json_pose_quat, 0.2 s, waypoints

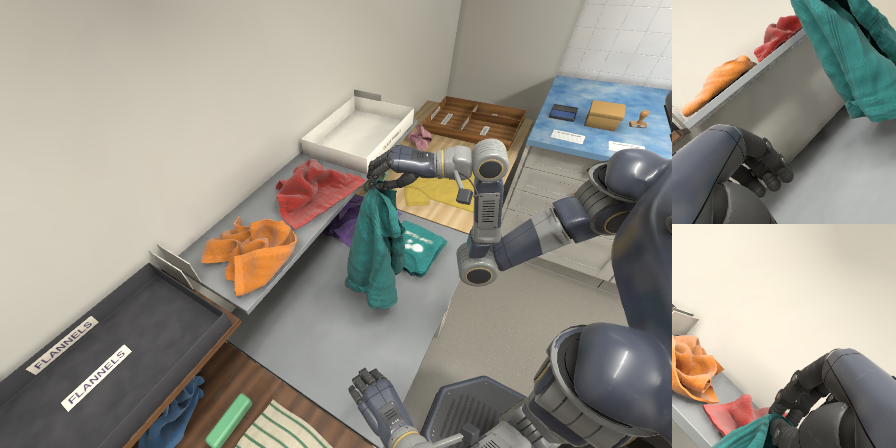R 525 -31 493, 64 18 -75, 70 28 66, 0, tips 16 47 121, 22 59 125, 4 59 124, -13 55 122, -27 56 109. L 362 282 217, 45 -25 -86, -75 42 -51, 40, tips 15 -19 124, 21 -74 125, 4 -74 125, -13 -75 122, -28 -77 109. Base. Camera 250 497 978, 43 -56 -71, -84 -54 -8
{"right": {"position": [0.525, -0.031, 0.493], "rotation": [0.225, 0.532, 0.769, 0.273], "gripper": 0.000, "thumb": [0.016, 0.047, 0.121], "index": [0.022, 0.059, 0.125], "middle": [0.004, 0.059, 0.124], "ring": [-0.013, 0.055, 0.122], "little": [-0.027, 0.056, 0.109]}, "left": {"position": [0.362, 0.282, 0.217], "rotation": [0.134, -0.485, 0.833, -0.230], "gripper": 0.040, "thumb": [0.015, -0.019, 0.124], "index": [0.021, -0.074, 0.125], "middle": [0.004, -0.074, 0.125], "ring": [-0.013, -0.075, 0.122], "little": [-0.028, -0.077, 0.109]}, "base": [0.000, 0.000, 0.000]}

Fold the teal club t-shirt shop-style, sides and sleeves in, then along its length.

{"right": {"position": [0.555, -0.029, 0.531], "rotation": [0.233, 0.561, 0.734, 0.303], "thumb": [0.017, 0.056, 0.117], "index": [0.020, 0.049, 0.122], "middle": [0.004, 0.056, 0.123], "little": [-0.027, 0.057, 0.109]}, "left": {"position": [0.360, 0.293, 0.221], "rotation": [0.151, -0.480, 0.824, -0.260], "ring": [-0.013, -0.076, 0.122], "little": [-0.028, -0.078, 0.109]}}
